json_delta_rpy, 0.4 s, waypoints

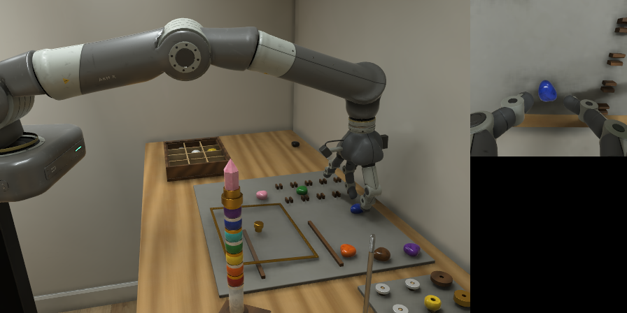R 832 119 52, 5 4 -100, -20 98 3, 41, tips 0 -33 176, 30 125 157, 0 31 178, -30 125 157. Base. Camera 555 -752 486, -3 94 -35, 100 2 -3

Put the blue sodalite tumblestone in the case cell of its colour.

{"arm": {"position": {"x": 0.8, "y": 0.8, "z": -19.6}, "rotation": {"roll": -0.2, "pitch": -0.6, "yaw": 0.5}, "thumb": {"thumb_x": 0.0, "thumb_y": -0.3, "thumb_z": -0.1}, "index": {"index_x": 0.0, "index_y": -0.1, "index_z": 0.1}, "middle": {"middle_x": 0.0, "middle_y": 0.3, "middle_z": -0.1}, "ring": {"ring_x": 0.0, "ring_y": 0.5, "ring_z": -0.5}}}
